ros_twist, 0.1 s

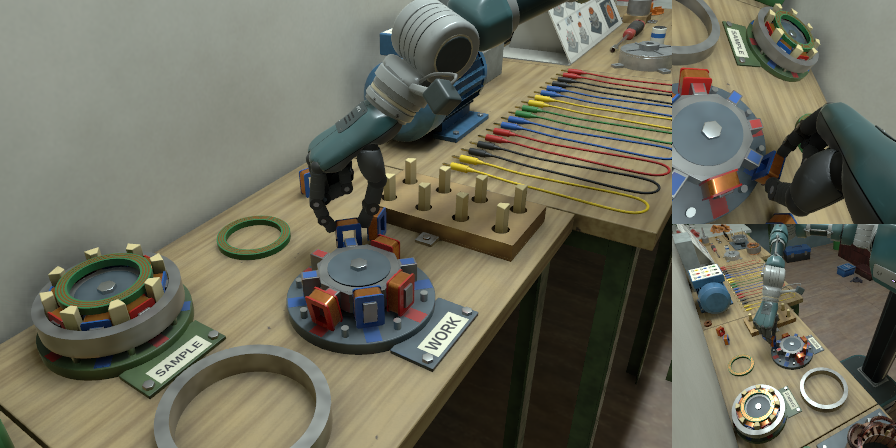R 553 -54 62, 0 1 -100, 72 70 1, 13, tips 15 27 124, 16 65 125, 6 45 62, -10 42 56, -22 42 51. Base. Camera 180 420 418, 54 -66 -51, -79 -60 -6

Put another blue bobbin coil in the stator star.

twist: {linear: {x: 0.000, y: -0.002, z: -0.003}, angular: {x: 0.00, y: 0.00, z: 0.00}}
gripper: {position: 0.000}
thumb: {thumb_x: 0.000, thumb_y: 0.000, thumb_z: 0.000}
index: {index_x: 0.000, index_y: 0.000, index_z: 0.000}
middle: {middle_x: 0.000, middle_y: 0.000, middle_z: 0.000}
ring: {ring_x: 0.000, ring_y: 0.000, ring_z: 0.000}
little: {little_x: 0.000, little_y: 0.000, little_z: 0.000}
cmd_vel: {linear: {x: 0.000, y: 0.000}, angular: {z: 0.00}}
